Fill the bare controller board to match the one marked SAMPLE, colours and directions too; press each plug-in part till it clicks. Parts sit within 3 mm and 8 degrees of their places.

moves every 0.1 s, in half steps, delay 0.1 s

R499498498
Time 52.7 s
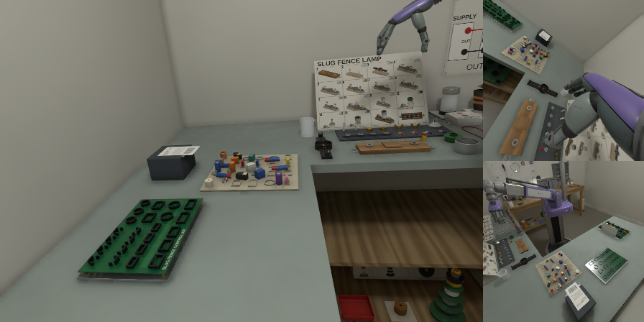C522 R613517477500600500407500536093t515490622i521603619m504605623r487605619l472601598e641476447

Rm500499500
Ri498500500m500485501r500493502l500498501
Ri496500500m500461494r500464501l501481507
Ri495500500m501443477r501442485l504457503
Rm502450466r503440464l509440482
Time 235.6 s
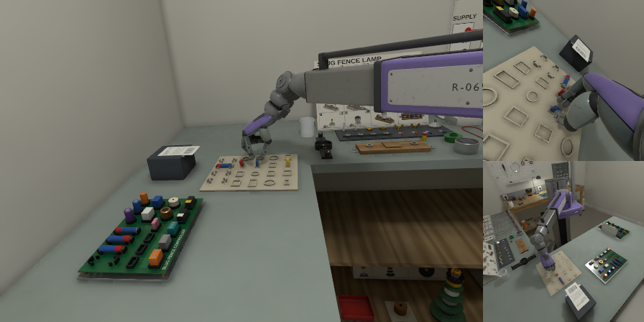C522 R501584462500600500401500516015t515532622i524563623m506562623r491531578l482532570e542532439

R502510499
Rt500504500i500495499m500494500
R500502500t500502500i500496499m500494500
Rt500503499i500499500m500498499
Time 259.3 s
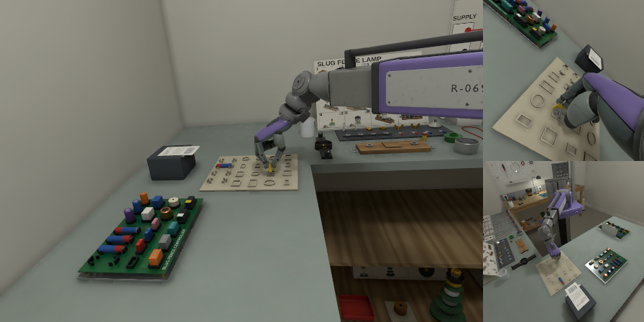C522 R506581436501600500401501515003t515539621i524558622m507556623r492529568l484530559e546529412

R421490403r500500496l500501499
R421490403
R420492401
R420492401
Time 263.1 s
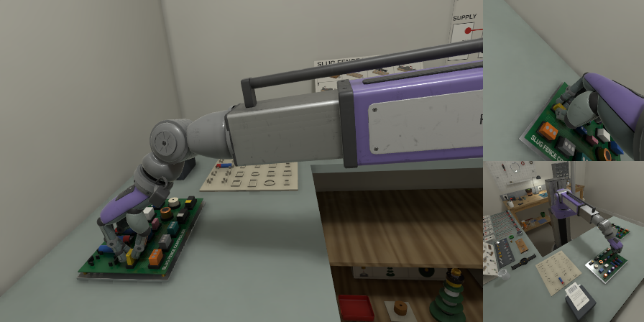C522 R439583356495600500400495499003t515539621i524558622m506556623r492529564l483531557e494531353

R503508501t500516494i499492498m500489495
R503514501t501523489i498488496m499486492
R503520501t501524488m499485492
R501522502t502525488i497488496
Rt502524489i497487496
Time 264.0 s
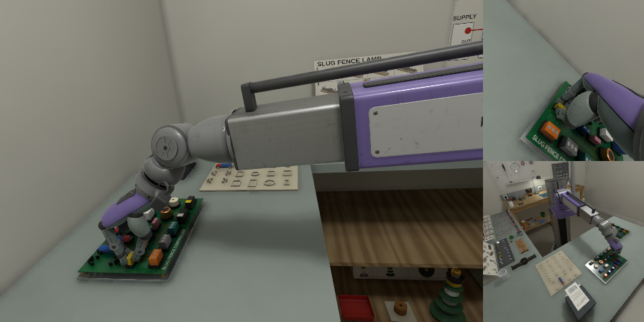C522 R439584356495600500400495500002t515540621i523558622m505555622r492529564l483531557e494533353

R503494501t499500500i500501500m499500500r500501500l500501500
R501494502t500499500m500501500r499500500l499500500
Rr500500499l500499500
R503496501t500500499i500501500m501501499r500499500l501500500
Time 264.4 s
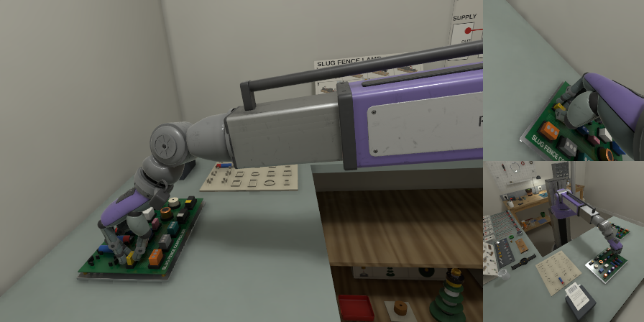C522 R439584356496600500400496499006t515537622i523559622m505557623r492529564l482531556e494532353

Rt500500499l501500500
Rt500496500i500505501m500505500r500500501l500500501
R503494501t500494500m500506500r499501505l500500506
R503480503m501505500r499501506l500499507
R505466515500504500500t500498500i501500500m501502500r499500504l500501507
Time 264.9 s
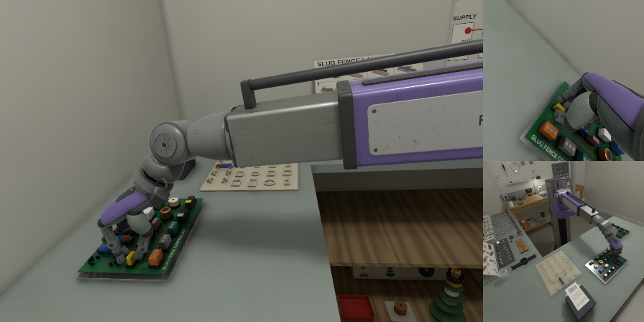C522 R440582356496600500400496499017t515532621i523564623m505563622r492529569l483530561e494531353

R518472551500516500500t500498501i500501500m501502501r500500506l500501504
R532484590500530500500i500501500
R539494614500544500500m500502500r500501503l500501502
R542496623499552498500r499502504l500501506
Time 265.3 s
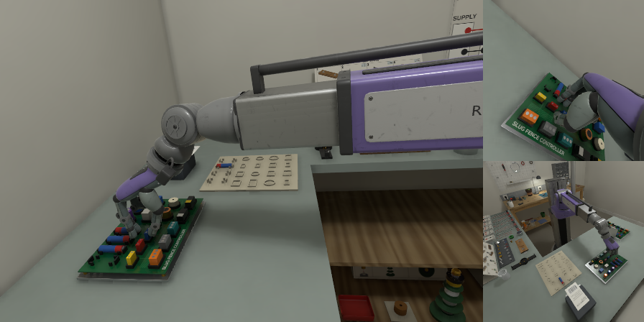C522 R445578373496600500402496520020t515530622i523565623m506565623r492530575l482531565e499527362

R543498625501558497500
R543498627501564497500r500501502l500501502
R543498627501566497500l500500502
R543498627501568497500
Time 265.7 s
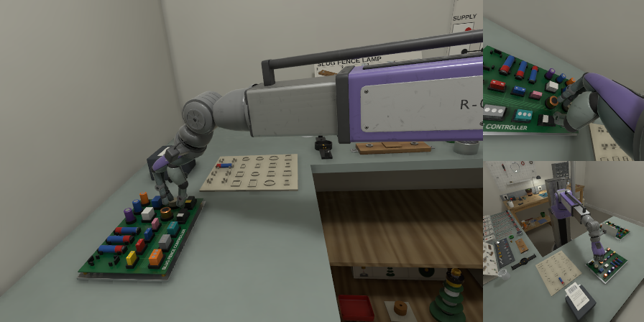C522 R454578400498600500421498561020t515530622i523565623m506566623r491531578l482532569e502527375

R542498629501570497500
R541498626502568499500
R541498627502568499500
R543500627501566497500
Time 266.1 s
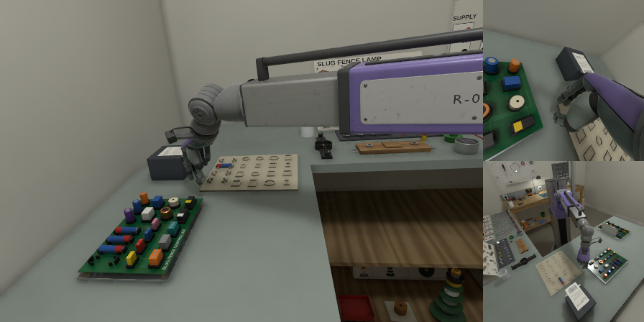C522 R463578427499600500461499592020t515530622i523565623m506566623r492531578l482532570e500526390

R543500627501562497500
R541500626501558497500
R538500618499550498500
R534502600500540500500
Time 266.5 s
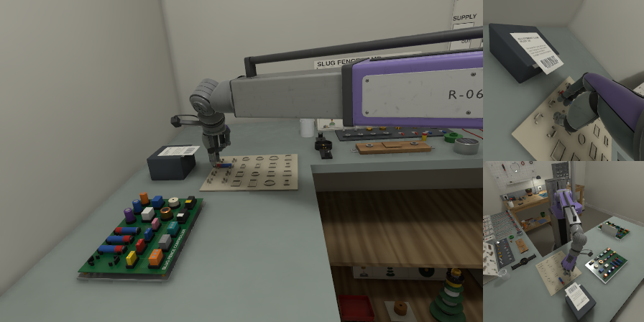C522 R472578453500600499502501600020t515530622i523565623m506566623r492531578l482532570e495527411

R526502573502526499500
R517504547502516499500
R508502523
R505500507
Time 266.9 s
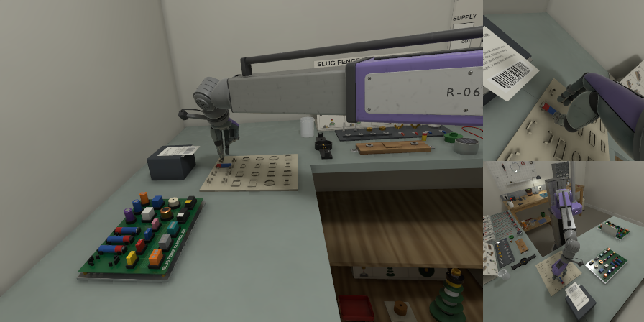C522 R476579465500600500516500599020t515530622i523565623m506566623r492531578l482532570e494528421

hold
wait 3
R501498497
hold
R501498497
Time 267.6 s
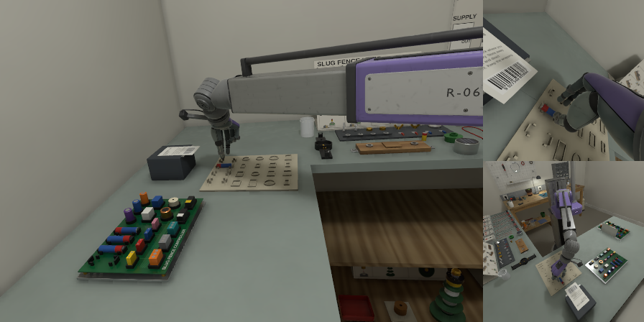C522 R476579465500600500516500599020t515530622i523565623m506566623r492531578l482532570e495528421

hold
hold
hold
R498510501500502500500
R496520499500504500500
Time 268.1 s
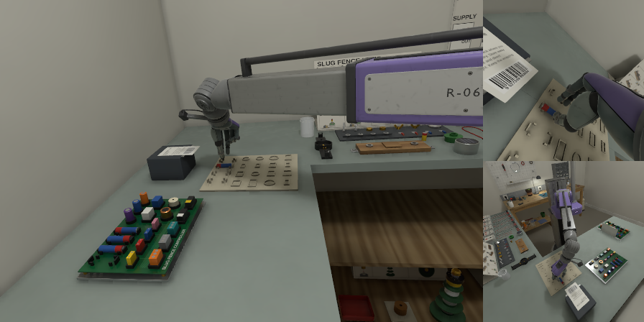C522 R475580465500600500516500599020t515530622i523565623m506566623r492531578l482532570e494528421

R497526499
R500526500
R502524499500500500500
R502520499
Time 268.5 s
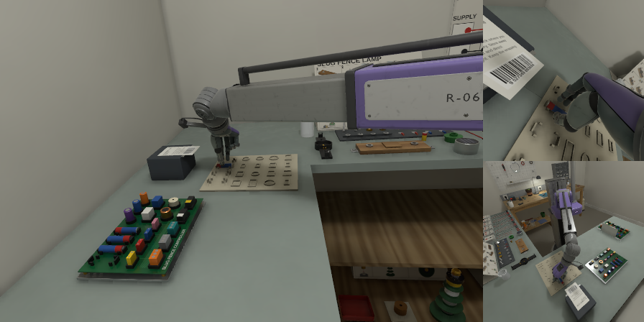C522 R475586465500600500518500598020t515530622i523565623m506566623r492531578l482532570e493534421

R502516499
R502510499
R502504499
hold
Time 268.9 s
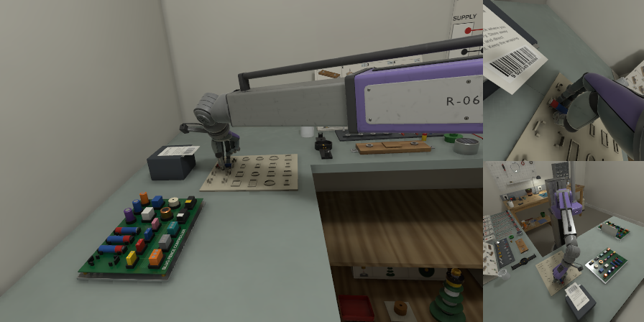C522 R475589465500600500517500598020t515530622i523565623m506566623r492531578l482532570e493536421

hold
Rt500504500i500496499m500497500
Rt500505500i500494499m500496500
Rt500505500i500496499m500496500
Rt500506499i500498500m500496500
Rt500507499i500503500m500496500
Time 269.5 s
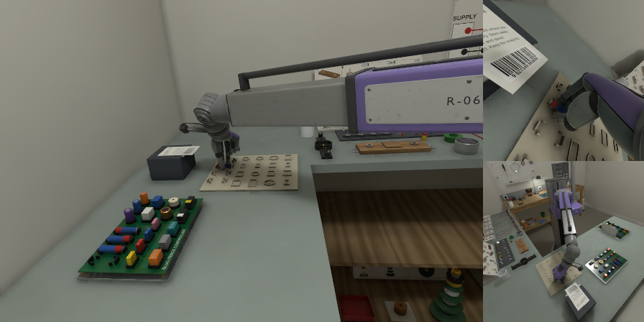C522 R475589465500600500517500598015t515531623i524561622m506562623r492531578l482532570e493536421

Rm501500500
Rt500507499m500501500
Rt500508499i500503501
Rt500508499i500503501
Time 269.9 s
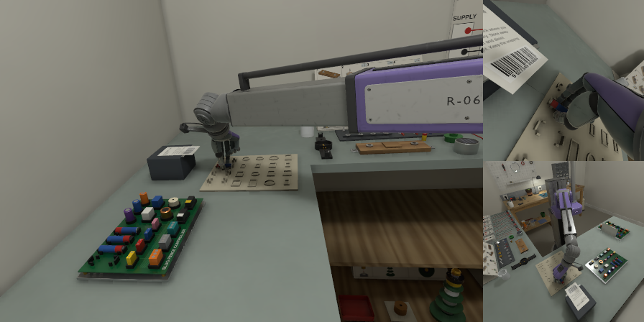C522 R475588465500600500517500598015t515533623i524564622m506562623r492531578l482532570e493536421

Rt500509498i500502500
Rt500509499
Rt500509499
Rt500509498
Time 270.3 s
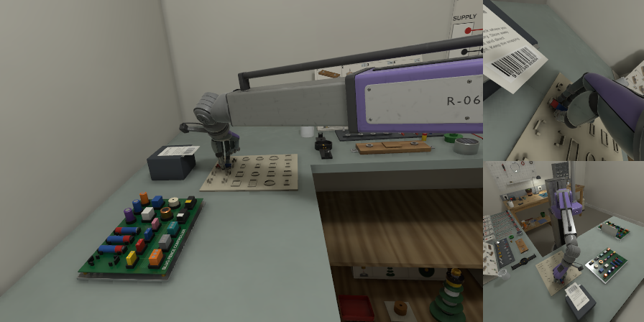C522 R475588464500600500517500598014t515535624i524566623m506563623r492531578l482532570e493535421

Rt501508497i500498500m500497499
Rt501513494i500495499m500494497r500499496l501500498
Rt502517493i499493499m500492497l501499496
Rm500492497r500499496l502499496
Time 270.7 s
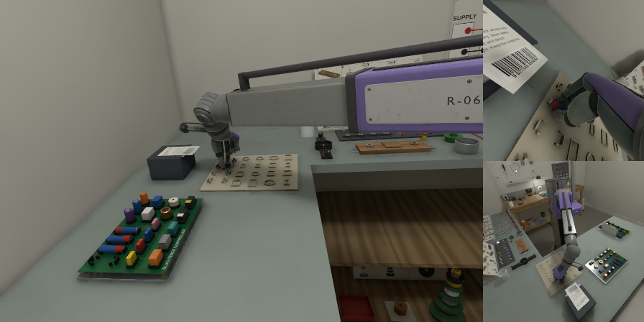C522 R475589465500600500517500598010t515537623i524564622m506562623r492531577l482532569e493536421

Rr500499496l502499496
Rt501515494r500499496l502500496
Ri500497499r500499496l501499496
R503498501r500499496l501499496
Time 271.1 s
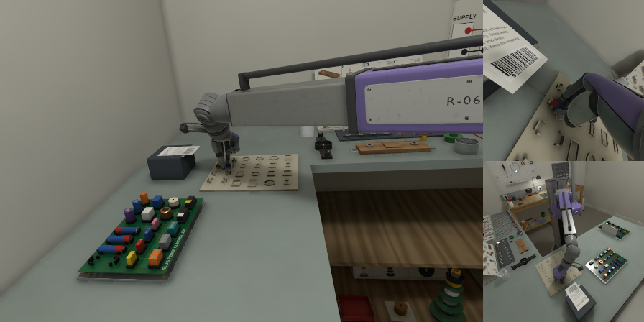C522 R475589465500600500517500598009t515538623i523563623m507561623r492530573l484531563e493536421

R503492501r500499496l500500497
R499482498m499492497r500499496
R497470492r500499496l500501498
R487466469r500499496
